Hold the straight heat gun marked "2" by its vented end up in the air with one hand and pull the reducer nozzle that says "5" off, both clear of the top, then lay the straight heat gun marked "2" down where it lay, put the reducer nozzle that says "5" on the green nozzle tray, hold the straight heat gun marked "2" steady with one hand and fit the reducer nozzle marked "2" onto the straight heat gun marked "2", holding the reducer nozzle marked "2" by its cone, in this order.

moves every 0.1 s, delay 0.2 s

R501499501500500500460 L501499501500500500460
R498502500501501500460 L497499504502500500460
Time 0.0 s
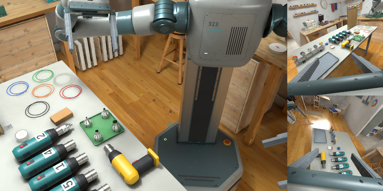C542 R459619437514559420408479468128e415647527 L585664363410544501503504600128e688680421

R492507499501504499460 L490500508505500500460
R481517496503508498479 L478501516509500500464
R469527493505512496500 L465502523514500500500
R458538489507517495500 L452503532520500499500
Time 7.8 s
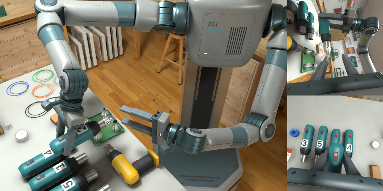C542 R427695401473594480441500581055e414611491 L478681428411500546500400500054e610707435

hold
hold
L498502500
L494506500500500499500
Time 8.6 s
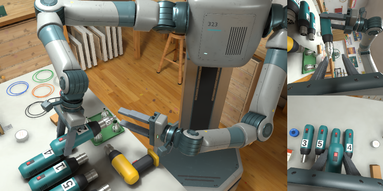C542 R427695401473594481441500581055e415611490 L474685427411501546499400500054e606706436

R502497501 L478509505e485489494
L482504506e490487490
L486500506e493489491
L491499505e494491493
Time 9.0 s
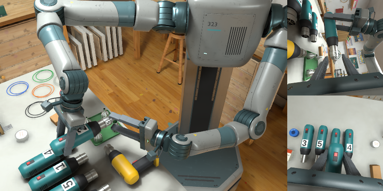C542 R427695401473594481441500581055e415611490 L466689428411500546499400499054e601703436

L495499504
hold
hold
hold
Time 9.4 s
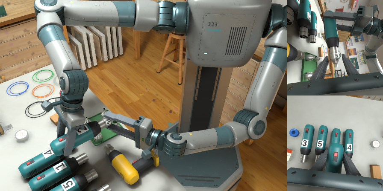C542 R427695401473594481441500581055e415611490 L463690429411500545499400499054e600701434

L502499501500500499460
L502499501500500499460
L502499501500500500460
L501499501500500500490
L501498502500500500490
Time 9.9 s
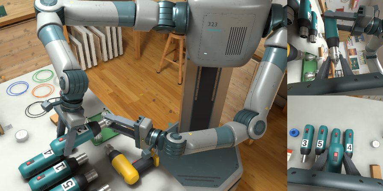C542 R427695401473594481441500581055e415611490 L463690429411501545498400499035e600701434

L503498502500500500490
L504498504
L507498505
L510498508
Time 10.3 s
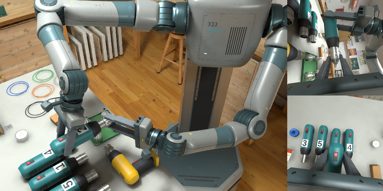C542 R428695401473594481441500581055e415611490 L463690429411501545498400499035e600701434

L513499510
L516499512
L517499512
L516498512
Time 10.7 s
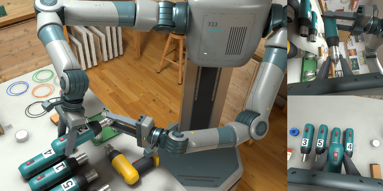C542 R428695401473594481441500581055e415611490 L465689431411501545498400499035e604703434

L514498510
L511498508
L507499505
hold
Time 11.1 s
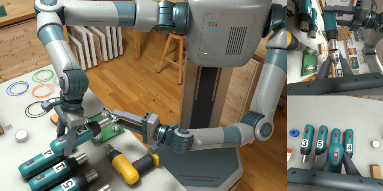C542 R427695401473594481441500581055e415611490 L470689435411501545498400499035e609706434

hold
hold
hold
Le504491488
L501498502e509482477
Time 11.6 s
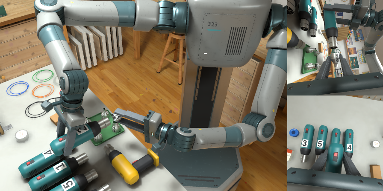C542 R427695401473594481441500581055e415611490 L471690435411501546498400499035e610706434

Le512475468
Le511473468
L502499500e508472470
R501497502500500499500 Le506472473
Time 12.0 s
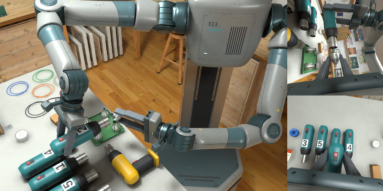C542 R427695401473594481441500581055e415611490 L471689436411501545498400499035e614699426

Le504472476
Le502473479
R502497501 Le500474481
Le499475483
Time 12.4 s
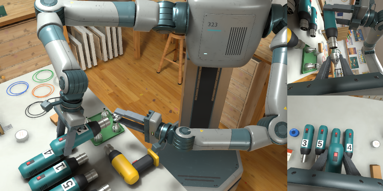C542 R427695401473594481441500581055e414611491 L471689436411501545498400499035e616690417

Le498476484
Le497476486
Le497477487
Le496478489
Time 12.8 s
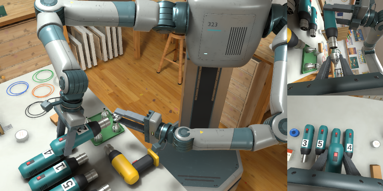C542 R428695401473594481441500581055e415611491 L471689436411501545498400499035e616681411

Le495479490
Le495478490
Le494478491
Le494480492
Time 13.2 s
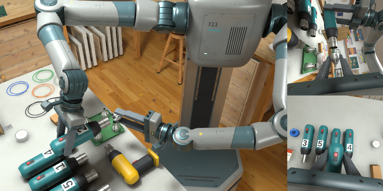C542 R428695401473594481441500581055e415611491 L471689436411501545498400499035e616674407

Le493480493
Le492479493
R501497502 Le491477493
R496498503 L500500502502499498500
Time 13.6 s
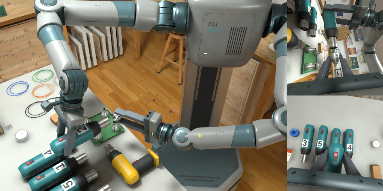C542 R427695401473594481441500581055e415611491 L471689436411501545498400499035e614667404

R489498506 L498500504504499496500
R477499510500499500500 L495501507509498492500
R467500514500498500500 L492502510512497488500
R455502519500498500500 L489503512517495484500
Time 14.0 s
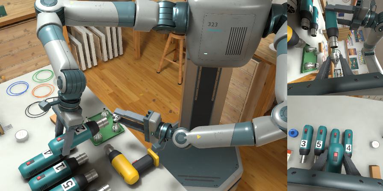C542 R424695402473594481441500581055e414613494 L471690436410502545494400494035e612662403

R446503522500498500500 L487504514520494482500
R442504523500498501500 L486504515523493480500
R441506523500497501500 L486505516524492480500
R443511522 L487505515524491480500
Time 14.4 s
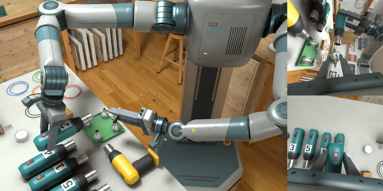C542 R406697408474594479439500579055e412625507 L466691440409511540476408471035e608658403

R446518521499498501500 L487506515524490480500
R454525519499498501500e501515515 L487507514523490481500
R463532516e501507508 L488509515523489481500
R475536511 L489511514524488482500
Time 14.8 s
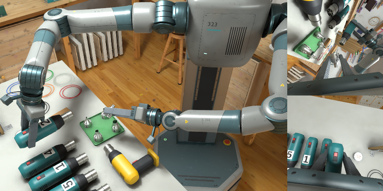C542 R387704415474594478436501577055e412636515 L461694445409522535461428442035e602655404

R486537506500499501500 L489512513524487482500
R494535504 L489513512524487483500e486522514
R499531503 L490513512523486484500e487529517
R501524502 L490513513523486484500e488534520
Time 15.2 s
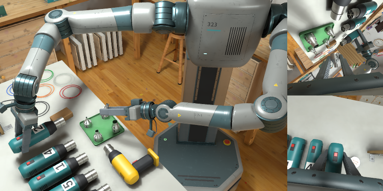C542 R379718418473594477435500576055e412636515 L456698449410532529459458419035e597659407

R502517501 L491512512522485485500e487533521
R502510501 L492511510519487487500
R502506502 L494509508515489490500
L496506506510492493500
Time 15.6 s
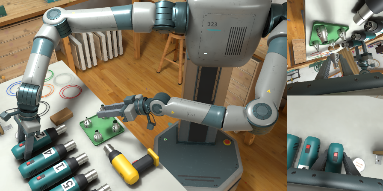C542 R379726418473594477435500576055e412633513 L452703453412541524468488406035e594670413

R502500501500500500515 L498503504506495496500
L499500503503497498500
hold
hold
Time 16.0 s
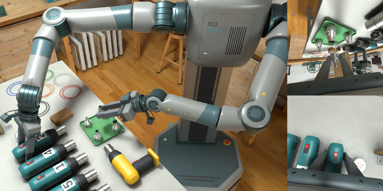C542 R379727418473594477435500576070e412632512 L451705454413545522475500403035e592674417

L501499501
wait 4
R502497501
hold
hold
hold
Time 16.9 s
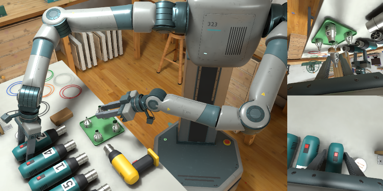C542 R379727418473594477435500576070e412632512 L451705455413545522476500403035e591675417

R501498502 L501504501
L501510501
L501520501
R501498501 L501527501
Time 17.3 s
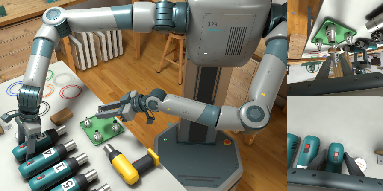C542 R379727418473594477435500576070e412632512 L451707455413545522476500403035e591675417

L501531501
L501533501
L501528501
L501523501
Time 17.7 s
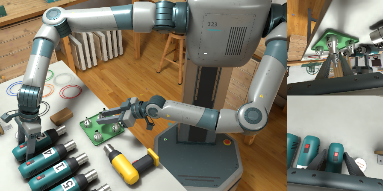C542 R379727418473594477435500576070e412632512 L451717455413545522476500403035e592680420

L501515501
L501508501
L502503501
hold
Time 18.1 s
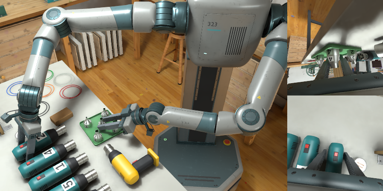C542 R379727418473594477435500576070e412632512 L451724455413545522476500403035e592683422

hold
hold
L501499501500500500510
L501499501500500500508
hold
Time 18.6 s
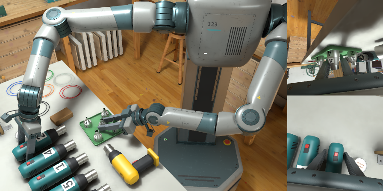C542 R379727418473594477435500576070e412632512 L451724454413545522476500403035e592683422

hold
L501498502
L501494502
L501488501
L501478501
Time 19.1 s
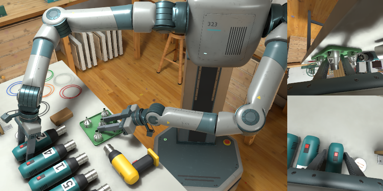C542 R379727418473594477435500576070e412632512 L451724455413545522476500403043e592683422

L501469500
L501466499
L500469497
L499478488500498500500
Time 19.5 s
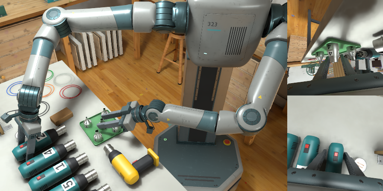C542 R379727418473594477435500576070e412632512 L451717454413545522476500403043e592680420

L497486479500497500489
L496494469500495500500
L495497464500494500500
L496499468500495500500
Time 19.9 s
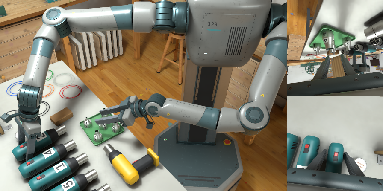C542 R379727418473594477435500576070e412632512 L450710450413545520478500402032e592676417

L497499477500496500500
L499499488
L500499495
hold
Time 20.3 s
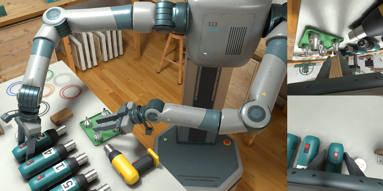C542 R379727418473594477435500576070e412632512 L448710439412545515483501401032e592674416

hold
hold
L501501502
L501504502
L501507502499500501500
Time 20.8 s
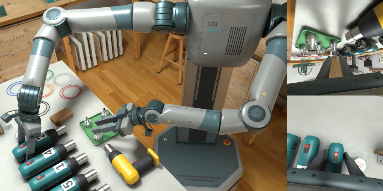C542 R379727418473594477435500576070e412632512 L448710438412545514484500401032e592674416

L501509502
L501510502
L501509501
L501506501
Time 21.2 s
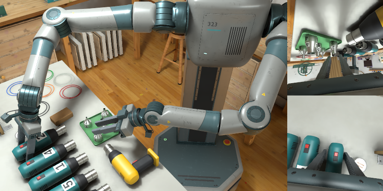C542 R379727418473594477435500576070e412632512 L448713438412545514484500401032e592676417

L501504501
hold
L501500501
hold
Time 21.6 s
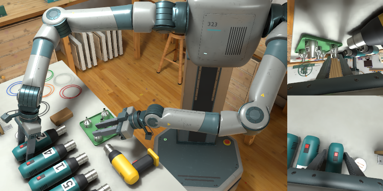C542 R379727418473594477435500576070e412632512 L448715438412545514484500401032e592677418

L501499501500500500468
hold
hold
hold
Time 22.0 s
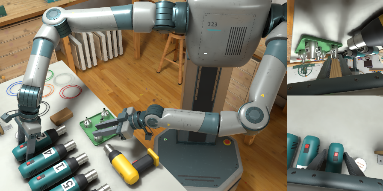C542 R379727418473594477435500576070e412632512 L448715438412545514484500401014e592677418

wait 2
R501498501500500500460 L501494501e497494498
R501498501500500500460 L502489501e498491496
R501498501500500500460 L502481501499501500500
R501498501500500500490 L503475501497502501500
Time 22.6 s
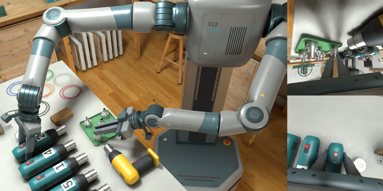C542 R379727418473594477435500576055e412632512 L448714438412545514484500401014e592676417

R501497501500500500490 L505471501494504503500
R501496502500500500490 L508469502490507506500
R501492502 L511471502486510509500
R502486501 L514474502482513511500
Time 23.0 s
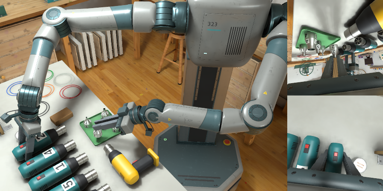C542 R379727418473594477435500576055e412632512 L449705438411544515480493402014e593671414

R502477501 L517478502480515512500
R503468501 L518479503478516513500
R505459501 L519480502477515514500
R508454499 L519481503477515515500
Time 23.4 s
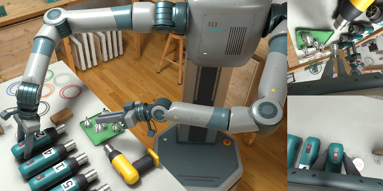C542 R379721418473593477435500576055e412635515 L454698438409535520468468411014e598662408

R515453496 L520483502477514515500
R524455493501501499500 L520485503477514516500
R535461489501502499500 L522488503477513516500
R545467485501502499500 L523491503477512517500
